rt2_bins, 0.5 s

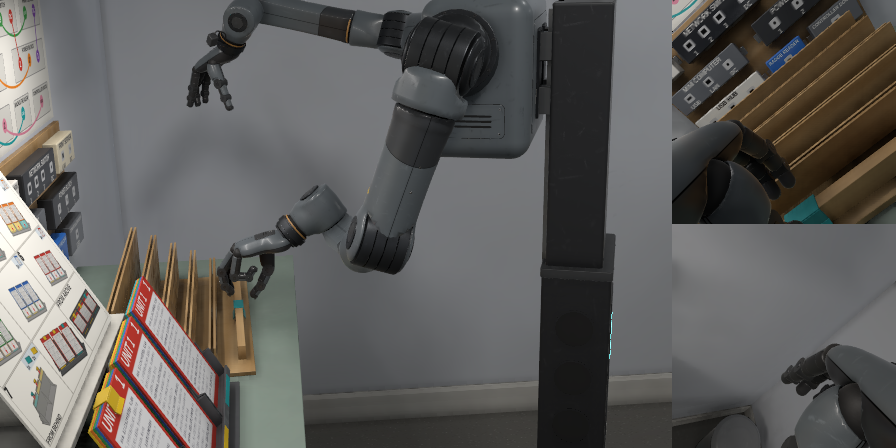R 723 -395 357, 0 0 -100, 91 -42 0, 96, tips 17 -13 122, 29 106 123, 6 107 125, -18 107 121. L 508 -8 65, 26 12 -96, -88 -38 -28, 29, tips 16 -24 123, 26 -70 124, 6 -70 125, -13 -40 66. Base. Camera -176 1572 689, 29 -92 -28, -96 -29 -4

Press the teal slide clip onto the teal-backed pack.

0 128 128 128 128 128 128 0 128 128 128 128 128 128 128 128 128 128 128 128 130 129 116 128 128 128 177 128 128 128 128 128 128 128 128 128 128 128 128 128 128 128
